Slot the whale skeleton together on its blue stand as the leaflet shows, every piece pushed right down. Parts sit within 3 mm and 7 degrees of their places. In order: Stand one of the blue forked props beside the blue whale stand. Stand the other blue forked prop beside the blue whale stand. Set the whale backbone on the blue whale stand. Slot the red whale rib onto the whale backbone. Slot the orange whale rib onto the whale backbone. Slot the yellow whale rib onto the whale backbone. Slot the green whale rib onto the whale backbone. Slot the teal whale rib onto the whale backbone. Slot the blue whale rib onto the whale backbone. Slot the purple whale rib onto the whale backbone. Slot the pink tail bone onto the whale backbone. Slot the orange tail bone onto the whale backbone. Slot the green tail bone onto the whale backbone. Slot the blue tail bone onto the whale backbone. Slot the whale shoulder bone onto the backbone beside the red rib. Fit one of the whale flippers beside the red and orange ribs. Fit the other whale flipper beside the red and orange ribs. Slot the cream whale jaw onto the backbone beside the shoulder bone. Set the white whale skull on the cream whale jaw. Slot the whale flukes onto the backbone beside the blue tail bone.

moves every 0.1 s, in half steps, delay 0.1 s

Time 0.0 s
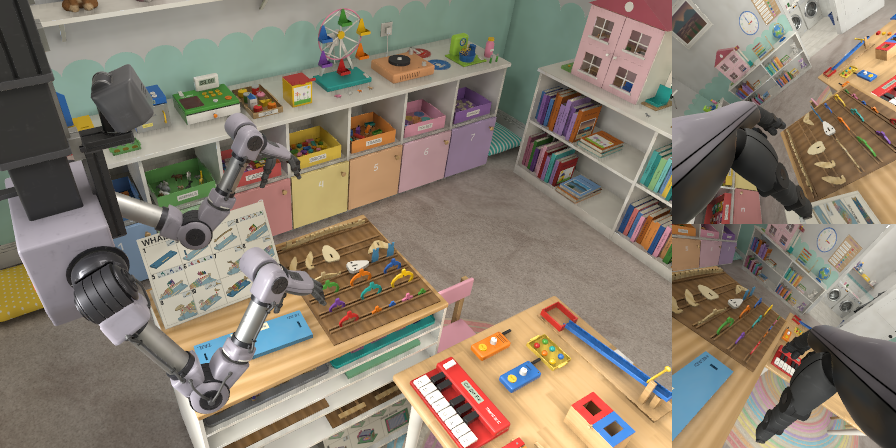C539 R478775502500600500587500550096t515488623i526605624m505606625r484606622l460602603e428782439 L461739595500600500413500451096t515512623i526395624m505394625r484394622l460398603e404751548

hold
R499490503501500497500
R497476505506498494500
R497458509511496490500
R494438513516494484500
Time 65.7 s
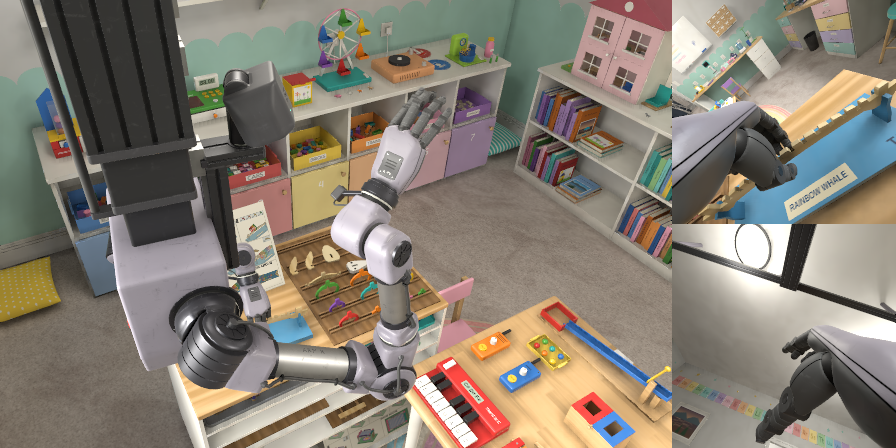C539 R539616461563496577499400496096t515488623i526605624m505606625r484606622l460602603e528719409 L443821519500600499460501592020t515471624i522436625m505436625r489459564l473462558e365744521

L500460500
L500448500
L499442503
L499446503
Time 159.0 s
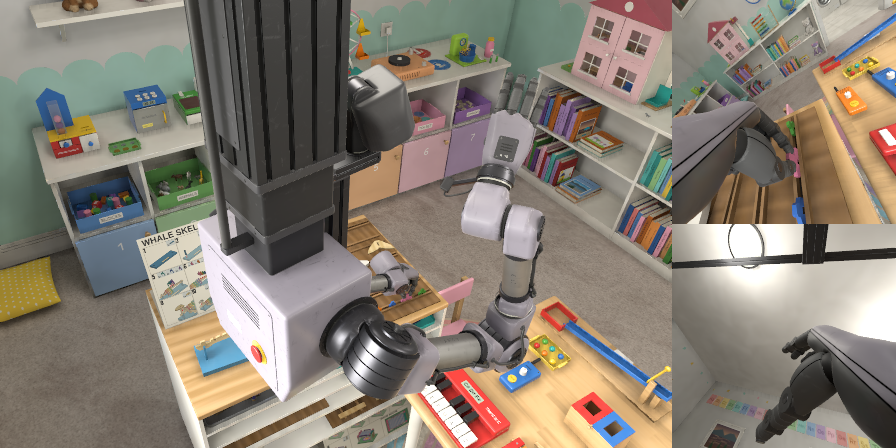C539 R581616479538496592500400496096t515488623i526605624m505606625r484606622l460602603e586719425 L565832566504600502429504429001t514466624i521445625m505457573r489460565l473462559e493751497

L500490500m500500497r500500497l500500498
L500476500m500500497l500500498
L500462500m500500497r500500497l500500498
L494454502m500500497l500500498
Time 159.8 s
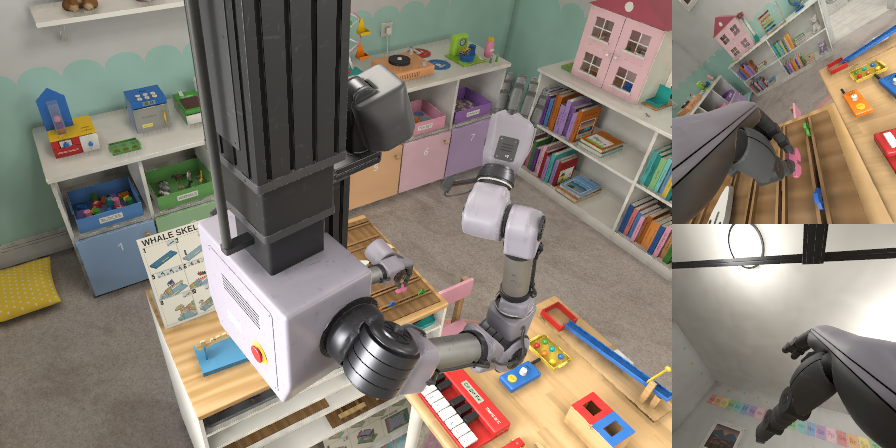C539 R581616479538496592500400496096t515488623i526605624m505606625r484606622l460602603e587719425 L558821568504600499434502425000t514465624i521444626m505457565r488459557l473461553e484757494

L415476477492470507500
L415476473492470507500t504489496m500499498r500499499l500499499
L426478478492474507500
L439480480494478506500
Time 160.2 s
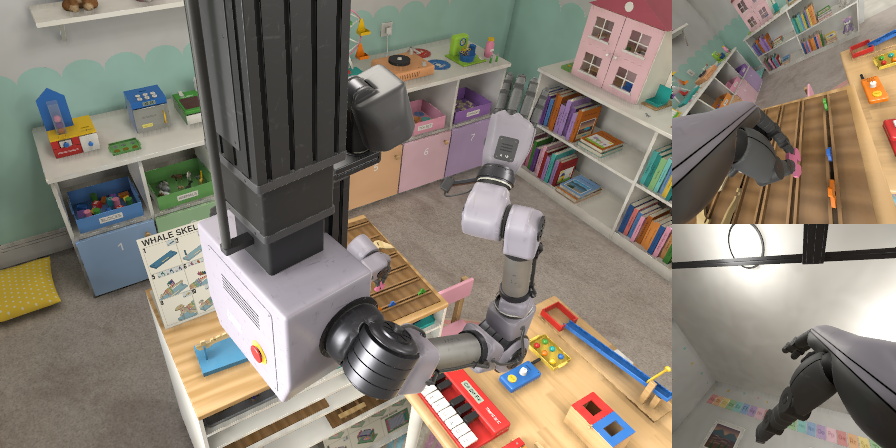C539 R581616479538496592500400496096t515488623i526605624m505606625r484606622l460602603e587719425 L539816564501600493451495413000t514465624i521444626m505455564r488458556l472461552e471762487

L458484486496486506500
L474490490495492504500
L486494496
L496500499500498500500
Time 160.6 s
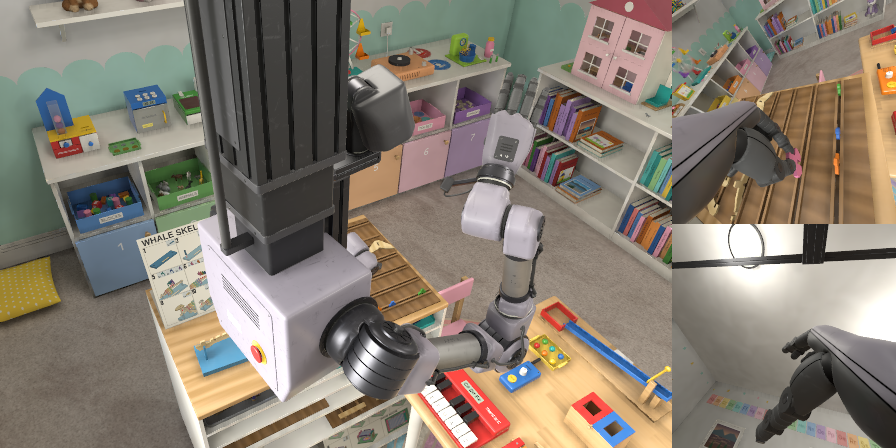C539 R581616479538496592500400496096t515488623i526605624m505606625r484606622l460602603e587719425 L529812561499599489462490408001t515465624i521444626m505455562r488457556l472460551e465764484

hold
hold
L500500500
hold
B496499500
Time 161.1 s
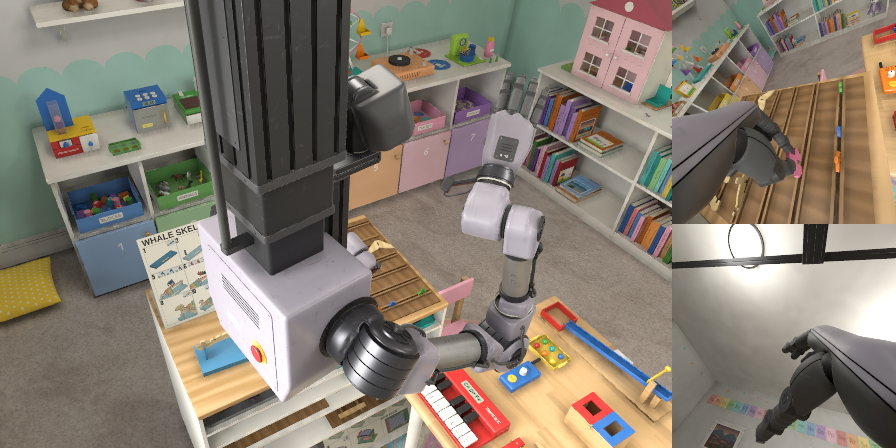C539 R581616479538496592500400496096t515488623i526605624m505606625r484606622l460602603e586719425 L528812560499599489463490408001t515465624i521444626m505455562r488457556l472460551e464764483

B484495499
B469491499
B459488498
B457487498
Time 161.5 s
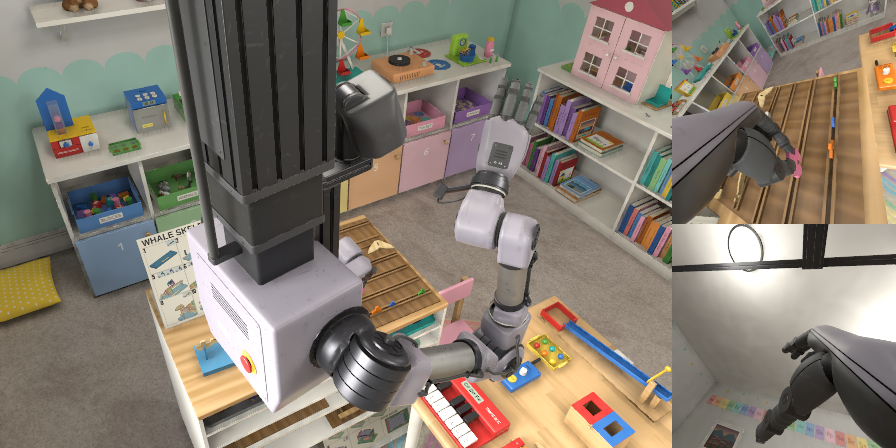C539 R576616471538496592500400496096t515488623i526605624m505606625r484606622l460602603e582719419 L523812553499599489463490408001t515465624i521444626m505455562r488457556l472460551e460764478

L500500500500500500500 B464489499
B478494500
hold
hold
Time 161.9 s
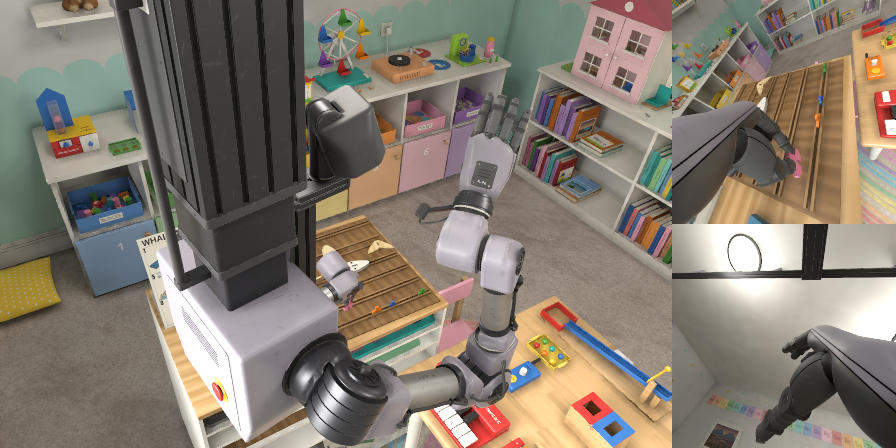C539 R568616459539497592500400496096t515488623i526605624m505606625r484606622l460602603e573719406 L515813540499599489462489408001t515465624i521444626m505455562r488457556l472460551e451764465

hold
L499500498
hold
hold
